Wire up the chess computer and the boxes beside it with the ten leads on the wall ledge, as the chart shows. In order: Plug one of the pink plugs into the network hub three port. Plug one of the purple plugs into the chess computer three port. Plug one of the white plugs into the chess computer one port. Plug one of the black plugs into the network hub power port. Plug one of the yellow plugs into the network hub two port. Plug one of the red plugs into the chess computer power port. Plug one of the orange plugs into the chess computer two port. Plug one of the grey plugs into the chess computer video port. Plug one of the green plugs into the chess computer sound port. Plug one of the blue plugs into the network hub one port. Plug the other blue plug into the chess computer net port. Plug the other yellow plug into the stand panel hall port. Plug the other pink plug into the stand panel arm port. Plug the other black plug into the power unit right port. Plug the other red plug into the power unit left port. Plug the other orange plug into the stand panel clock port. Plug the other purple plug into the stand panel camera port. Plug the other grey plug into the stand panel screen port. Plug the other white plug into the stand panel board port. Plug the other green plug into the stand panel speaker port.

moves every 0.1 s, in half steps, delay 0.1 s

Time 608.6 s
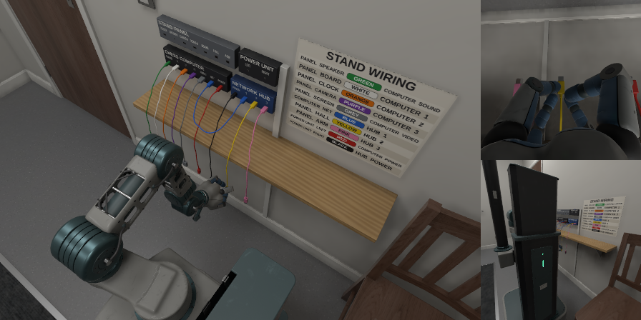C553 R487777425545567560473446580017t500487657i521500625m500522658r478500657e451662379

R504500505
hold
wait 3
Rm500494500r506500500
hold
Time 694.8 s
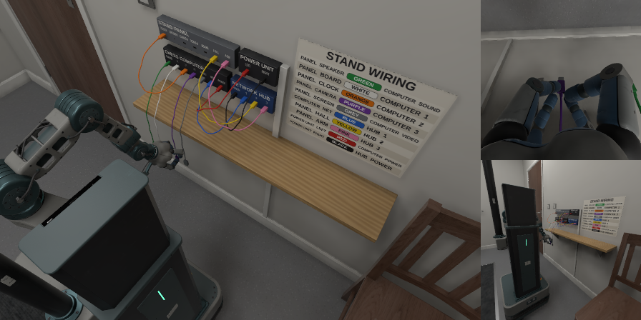C553 R432776466536581547479458588016t500487658i521500625m500522657r478500658e392657414

hold
Rm500494500r506500500
Rm500494500r506500500
Rm500493499r507500499
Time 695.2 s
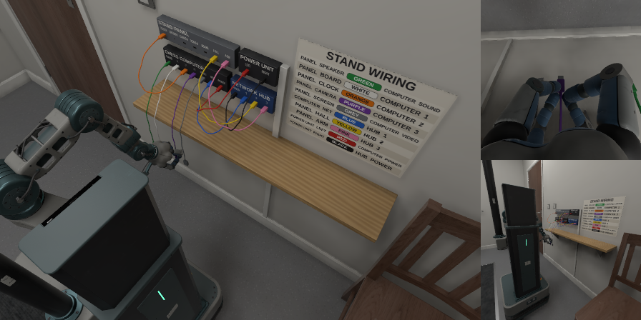C553 R432776466536581547479458588011t500487658i521500625m500516658r483500658e392657414

Rm500494500r506500500
Rm500494500r507500499
Rm500493499r508500498
Rm500491497r509500497
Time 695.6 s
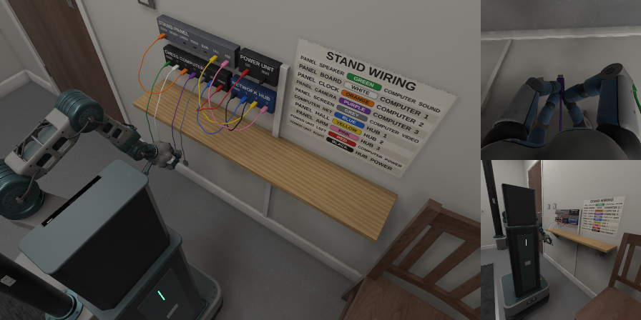C553 R432776466536581547479458588008t500487658i521500625m500514660r486500660e392657414

hold
hold
R497498497
R496494493
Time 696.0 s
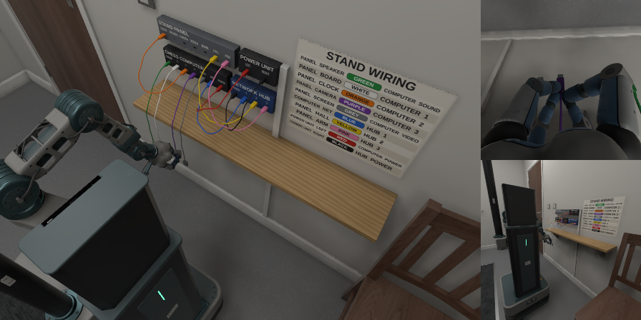C553 R432776466536581547479458588008t500487658i521500625m500513660r486500660e392656414

R491482486502500499500
R487468482505498496500
R481448474508498494500
R479428468512500493500
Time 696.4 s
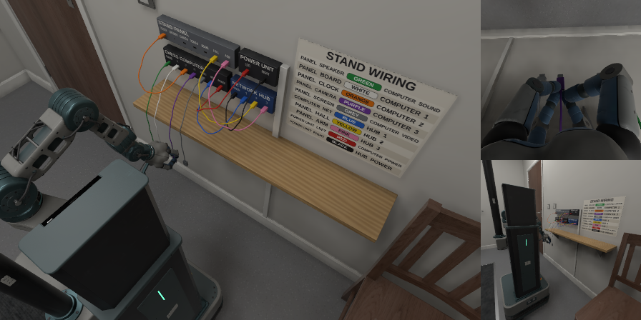C553 R429769462538578549477456587008t500487658i521500625m500513660r486500660e389650410

R477408470517504496500
R478394474520510502500
R482384481523520509500
R485380492527530517500
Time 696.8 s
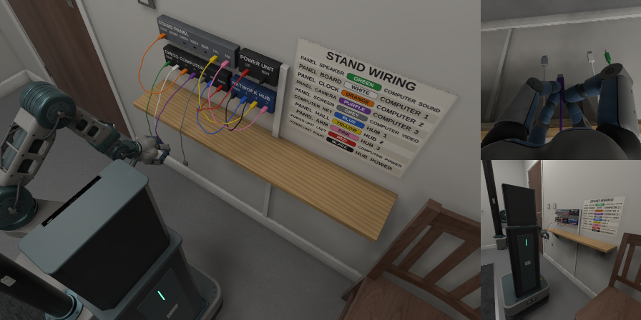C553 R424747456541571557484444581008t500487658i521500625m500513660r486500660e381634397

R488378502530538530500
R492376512532546538500
R497376518536552543500e443444435
R502378524538556549500e448454441
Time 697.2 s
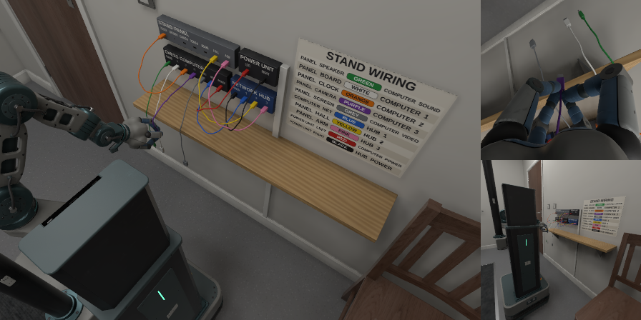C553 R423721458543567560525427564008t500487658i521500625m500513660r486500660e370619384

R507380528542560553500
R511384532542562556500
R513386534543564558500
R517386536544566559500
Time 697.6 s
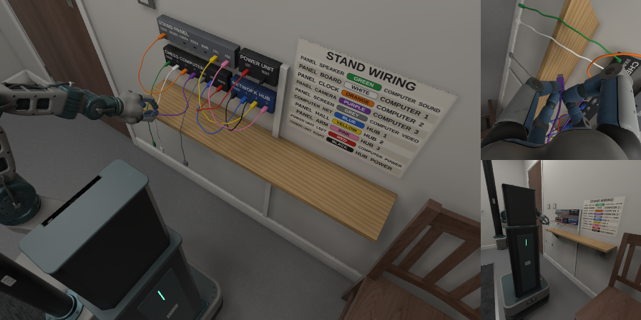C553 R424695464544566561574435518008t500487658i521500625m500513660r486500660e361612376

R521392537546566561500
R521398537546564561500
R522414539547564562500
R526432544547562562500
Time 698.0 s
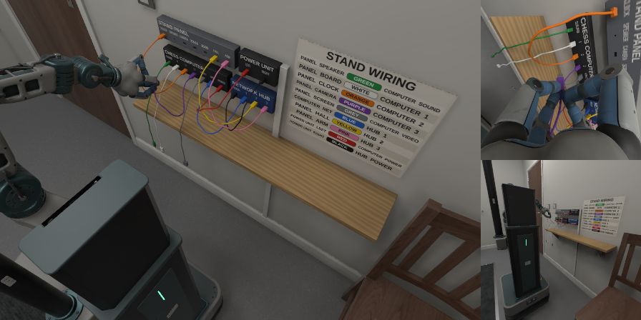C553 R429674472544565562589478460008t500487658i521500625m500513660r486500660e359611376

R531452550546562561500
R532470551546560561500
R532484554543556558500
R534490553539550553500
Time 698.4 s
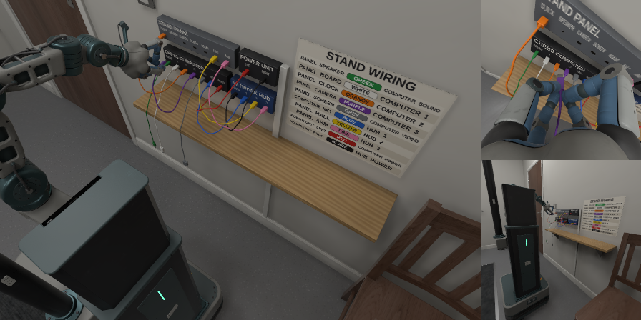C553 R436666483544564564560532427008t500487658i521500625m500513660r486500660e365612385

R532492551532540544500
R530490545525530534500
R525488536515520521500
R520486527509510511500
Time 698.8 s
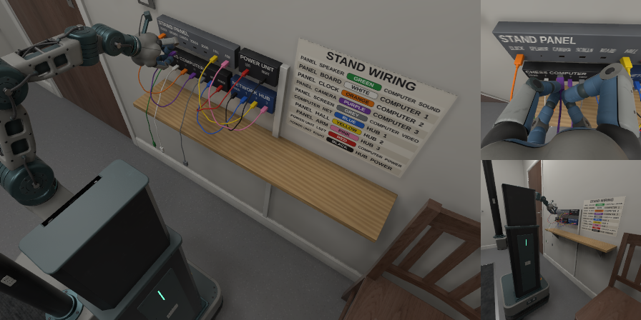C553 R442665493543563565530558424007t500487658i521500625m500513660r486500660e371613394

R514488520505504503500
R509494514
R504496507500500500500
R501498502
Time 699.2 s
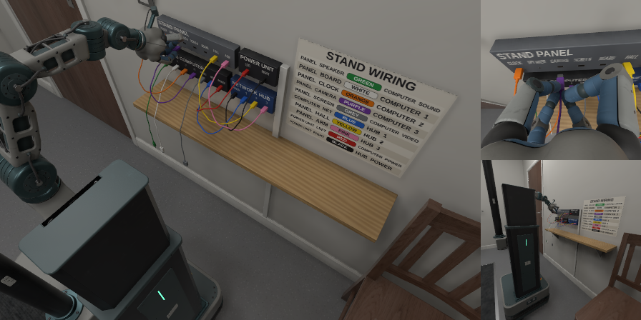C553 R444663496543563565527560425007t500487658i521500625m500513660r486500660e374614396

hold
hold
hold
R501500502501500502500
R504500505
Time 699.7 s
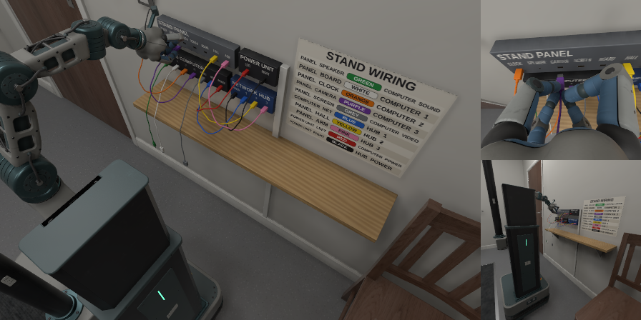C553 R444663496543563565528560425007t500487658i521500625m500513660r486500660e374614396

R506500508501500504500
R508500509502502509500
R511498509502502509500
R509498511502500506500
